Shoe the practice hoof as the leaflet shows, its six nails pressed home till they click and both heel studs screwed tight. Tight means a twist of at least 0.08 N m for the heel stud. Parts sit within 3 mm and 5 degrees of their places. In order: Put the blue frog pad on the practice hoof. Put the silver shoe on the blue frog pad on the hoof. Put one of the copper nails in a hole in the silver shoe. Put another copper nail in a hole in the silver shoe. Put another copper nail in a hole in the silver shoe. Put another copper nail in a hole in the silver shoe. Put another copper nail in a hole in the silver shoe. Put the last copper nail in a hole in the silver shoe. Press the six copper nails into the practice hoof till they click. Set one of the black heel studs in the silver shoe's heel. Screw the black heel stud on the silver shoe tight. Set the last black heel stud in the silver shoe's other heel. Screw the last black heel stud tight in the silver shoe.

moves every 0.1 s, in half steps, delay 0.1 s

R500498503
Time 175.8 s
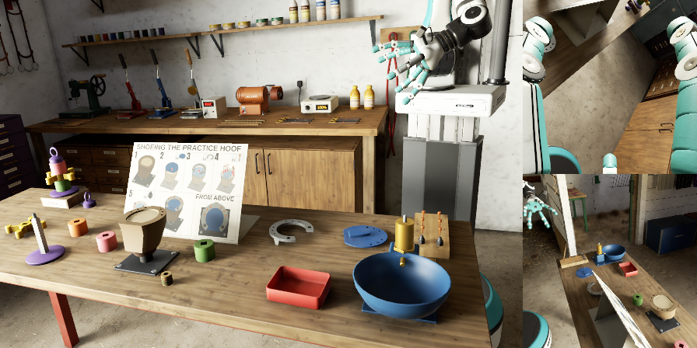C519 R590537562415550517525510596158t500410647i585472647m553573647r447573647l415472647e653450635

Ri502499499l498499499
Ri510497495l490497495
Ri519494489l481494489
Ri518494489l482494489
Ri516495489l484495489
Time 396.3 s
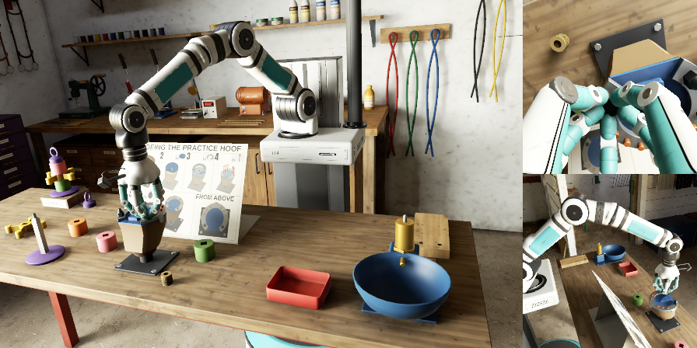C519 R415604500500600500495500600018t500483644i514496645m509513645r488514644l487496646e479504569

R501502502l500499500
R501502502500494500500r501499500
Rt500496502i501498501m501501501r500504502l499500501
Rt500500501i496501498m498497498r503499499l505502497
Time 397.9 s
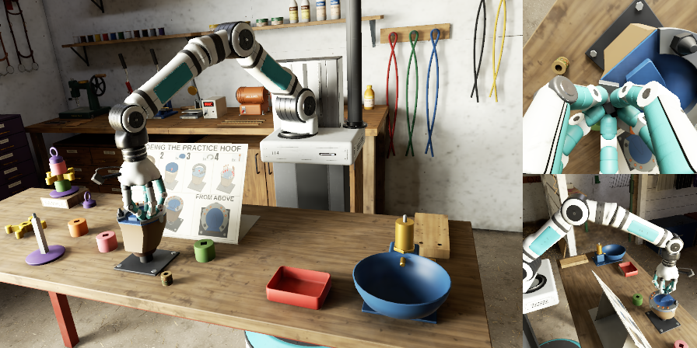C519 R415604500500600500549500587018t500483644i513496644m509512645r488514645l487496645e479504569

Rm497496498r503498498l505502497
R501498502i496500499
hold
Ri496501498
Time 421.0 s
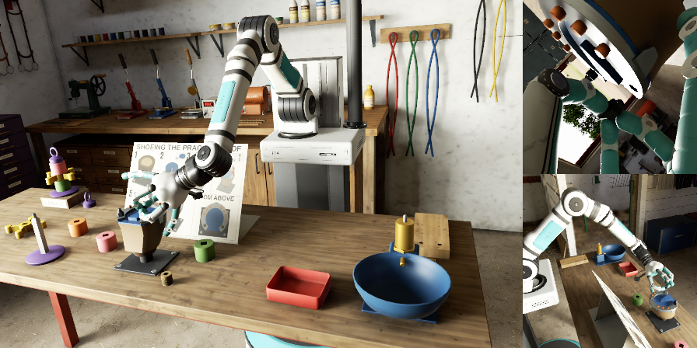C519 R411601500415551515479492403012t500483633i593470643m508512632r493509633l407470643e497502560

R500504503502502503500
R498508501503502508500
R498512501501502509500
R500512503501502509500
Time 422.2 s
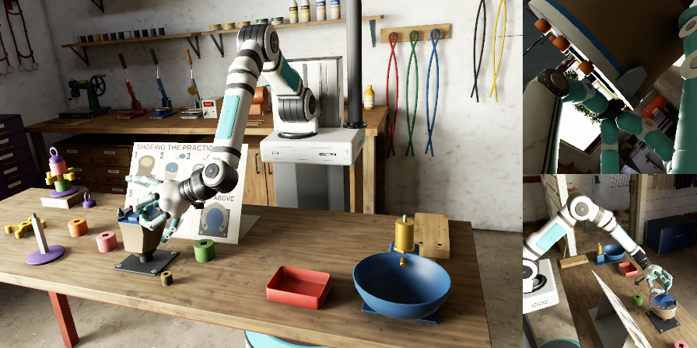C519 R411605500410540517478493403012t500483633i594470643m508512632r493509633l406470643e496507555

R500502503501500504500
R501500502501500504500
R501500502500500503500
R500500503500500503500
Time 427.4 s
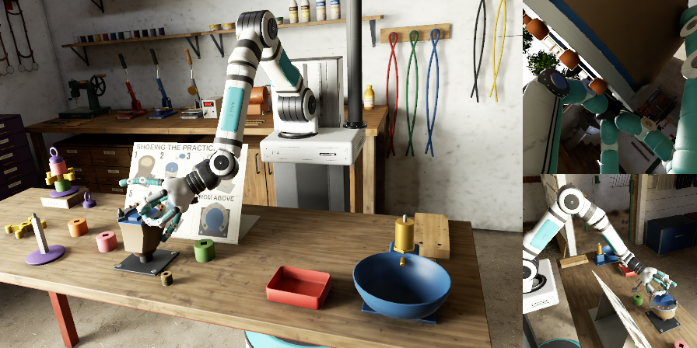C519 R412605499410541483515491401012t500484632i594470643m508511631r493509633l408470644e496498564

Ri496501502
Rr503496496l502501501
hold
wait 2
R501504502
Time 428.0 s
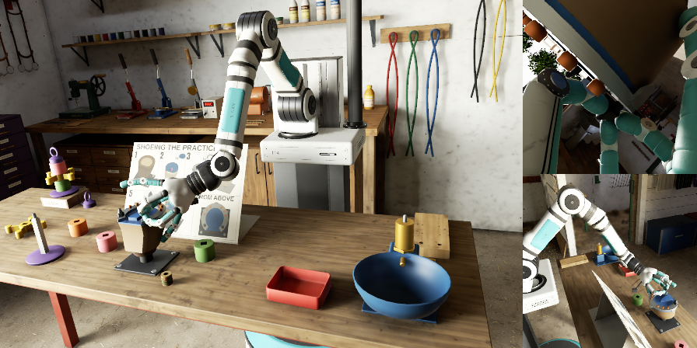C519 R412605499410540483515491401012t500484632i594470643m507512631r493509633l411471645e496499564

hold
R502502503
hold
hold
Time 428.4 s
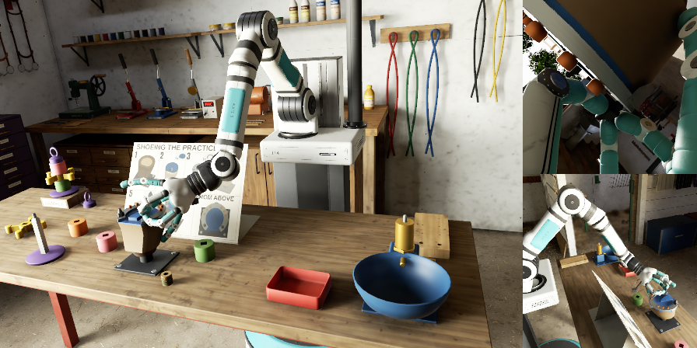C519 R412605499410540483515491401012t500484632i593470643m507512631r492509633l411471645e496499564

hold
R504494502501500492500
R508486501503500483500
R507478503503502476500t500503499i497501501r503497497
R505476504501504470500t500502499i500499500m500497498l499499499
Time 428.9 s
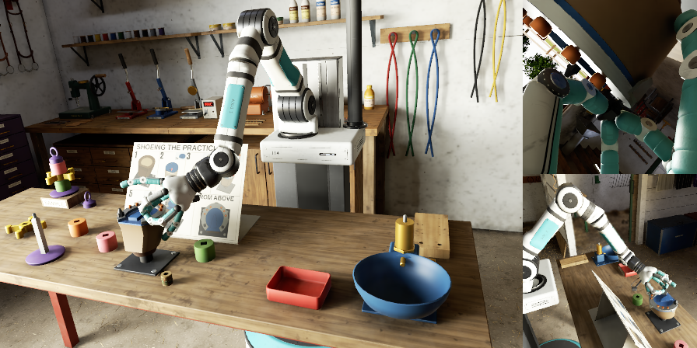C519 R413605499413546484514491401012t500484632i591471644m508511632r493509632l411471645e497496566

R504478502499506464500i502499499m499497498l498499499
R502482503498508460500t500503498r502497497l497499499
R500482503497508461500i501500500r502496497l499500500
R500482503498510462500t500504498i499501501m498497497
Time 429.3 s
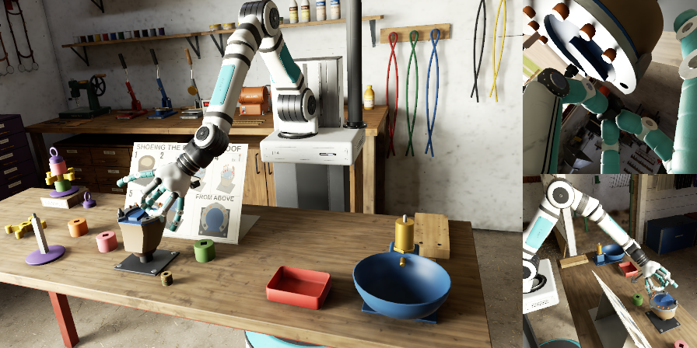C519 R415601499427567487507488401012t500483632i591470644m508511632r494509632l409470644e498491573

R501482504499510461500t500503498i498501501m498497498l502501501
R498484504499510461500t500504498
R489486508499512461500
R481488511500514458500t500503498i499500500l501500501
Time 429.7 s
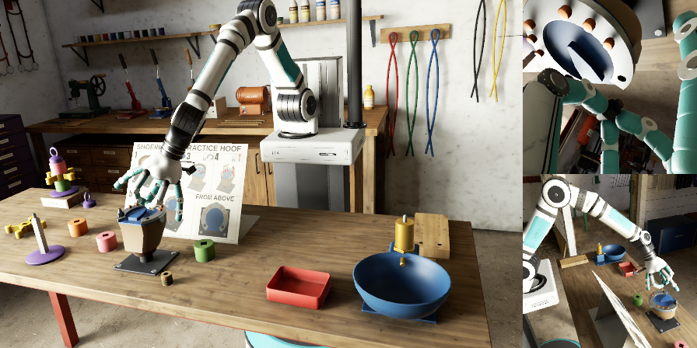C519 R415598500447584491496486401012t500483632i590471645m508511632r494509632l410471645e496490577

R470490514501516457500m499498498r501497497l501500500
R456492517501516457500i501500500m499497498r502496497
R444496521503518459500i501500500m499498498
R435500522504520460500t500502499i501500499r501497498l498500499
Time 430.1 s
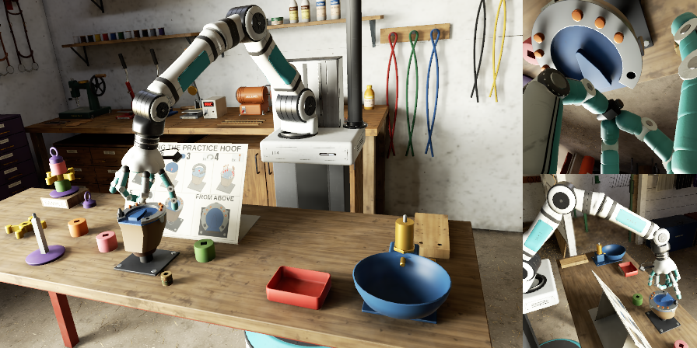C519 R409596502475597496481491402012t500483632i589471645m508511632r494509632l411471645e486495575

R441510520506516467500i502499499l497499499
R462522515502510479500l497499499
R484524509500506490500
Ri502500499l499499499
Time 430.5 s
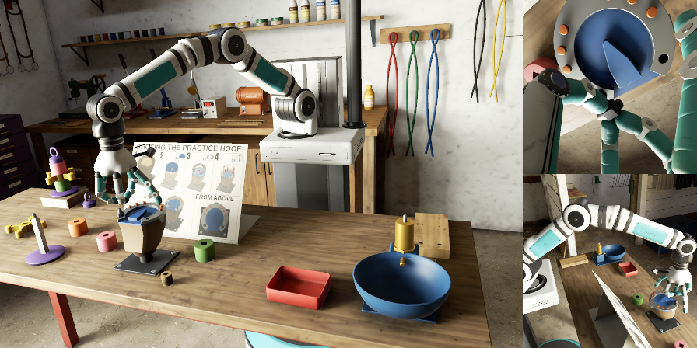C519 R397599506499600500468500405012t500483632i592470644m508511632r493509632l408470644e472508572

R501500502
hold
hold
hold
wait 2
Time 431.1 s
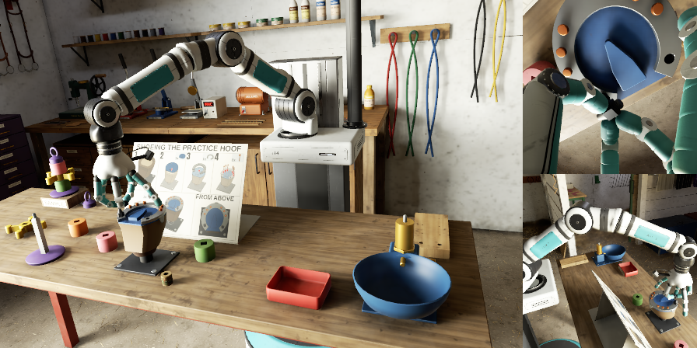C519 R397601507500600500467500406012t500483632i594470643m508511632r493509632l407469643e471509571

R503498500
hold
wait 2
R502502503
R502506503
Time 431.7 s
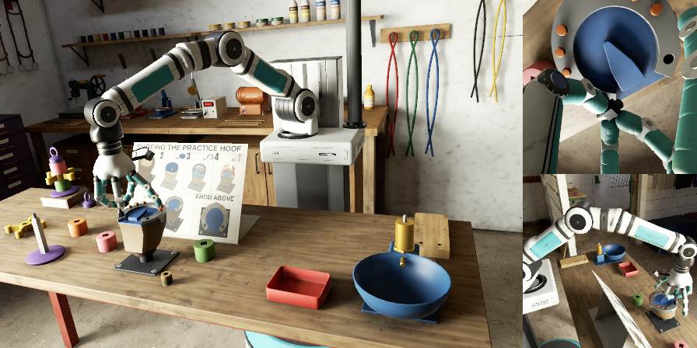C519 R397601506500600500467500406012t500483632i594470643m508511632r493509632l407469643e471509571

R501508502
R501508502
R501506502
R501504502
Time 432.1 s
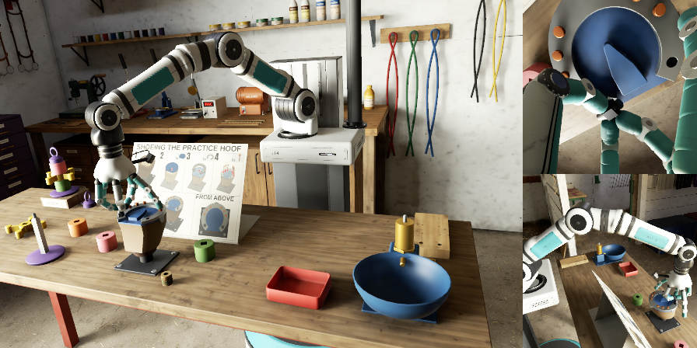C519 R397603506500600500467500406012t500483632i594470643m508511632r493509632l407469643e470510571

R501504502
R501506502
R501506502
R501504502
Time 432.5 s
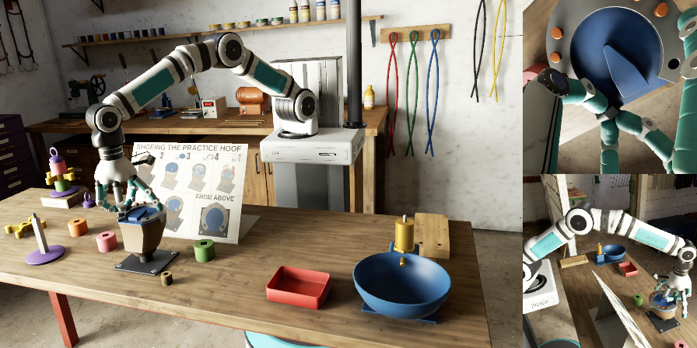C519 R397604506500600500467500406011t500483633i594470643m508511631r494508631l407469643e470510571

Rt500504497i499500501l501501501
R501502502t500505497i497500501m498497498l502501501
Ri497501502r500498500l503501502
Ri497501501
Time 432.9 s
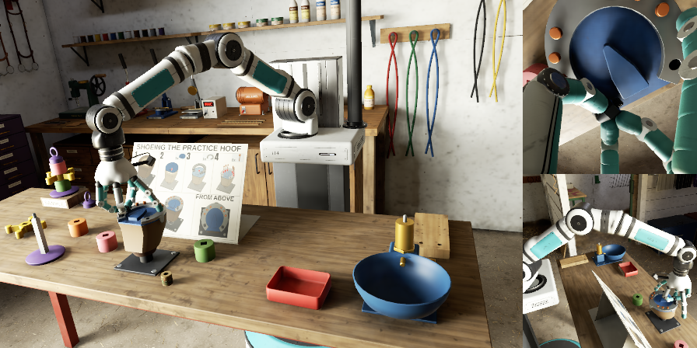C519 R397605506500600500467500406011t500483633i592470644m508511631r494508631l408470644e470510571

Rl502501501
R501500502498500494500
R501500502496500488500
R500502503495500486500
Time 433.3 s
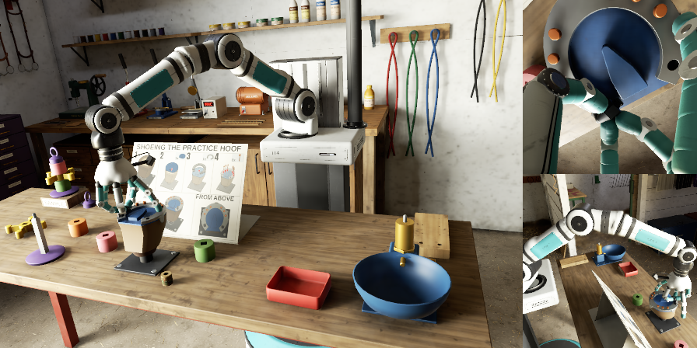C519 R398605506503600499467500406011t500483633i589471645m508511632r494508632l411471645e470511571

R500502503495500486500
R500502503495498486500
R500502503496498488500
R501502502497500492500
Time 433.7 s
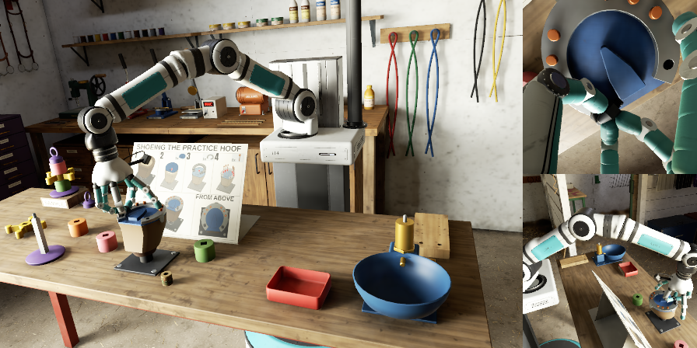C519 R398605506513599496468500405011t500483633i590471645m508512632r494508631l411471645e466514571

hold
hold
hold
R501484502
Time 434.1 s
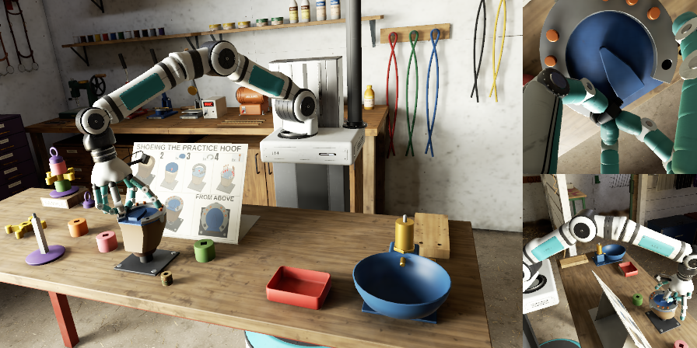C519 R398605506515599495467500405011t500483633i590471645m508512632r494508631l411471645e465516571

R501468502t500505496m499496497r499498500
R509458499500498507500i499500501r499499500
R522460497503498515500t500504497i501500500m500497498r500499500l498499499
R536472492505496524500i502499499l497499499
